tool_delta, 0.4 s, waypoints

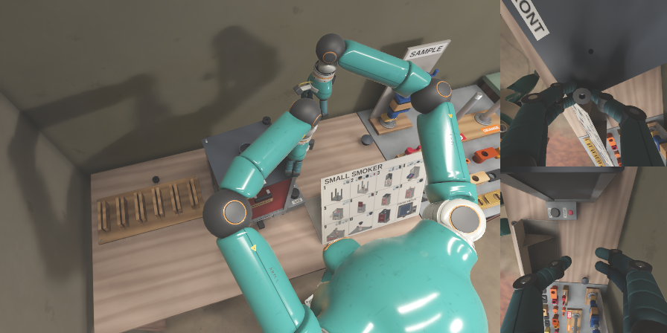R 205 724 636, 0 100 1, -41 -1 91, 35, tips 0 -27 145, 12 25 147, -12 25 147. L 131 760 453, 0 100 0, 15 0 99, 18, tips 0 18 145, 12 -18 146, -12 -18 146. Base. Camera 1109, 1 86 51, 100 -1 0

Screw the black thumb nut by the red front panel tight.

R500500499500500500501t500500500i500500500m500500500 L499499500500500595485t500496498i500503499m500502499 B500500500
